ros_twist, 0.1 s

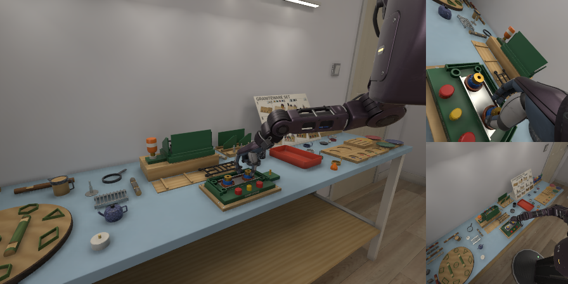R 400 -275 55, 0 0 -100, 100 -5 0, 30, tips 12 18 105, 20 61 106, 5 60 105, -8 34 55, -18 33 50. Base. Camera 144 316 355, 52 -80 -29, -84 -55 -1

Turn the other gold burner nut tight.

twist: {linear: {x: -0.006, y: -0.004, z: 0.000}, angular: {x: 0.01, y: -0.01, z: 0.52}}
gripper: {position: 0.030}
thumb: {thumb_x: 0.000, thumb_y: 0.000, thumb_z: 0.000}
index: {index_x: 0.000, index_y: 0.000, index_z: 0.000}
middle: {middle_x: 0.000, middle_y: 0.000, middle_z: 0.000}
ring: {ring_x: 0.000, ring_y: 0.000, ring_z: 0.000}
little: {little_x: 0.000, little_y: 0.000, little_z: 0.000}
cmd_vel: {linear: {x: 0.000, y: 0.000}, angular: {z: 0.00}}
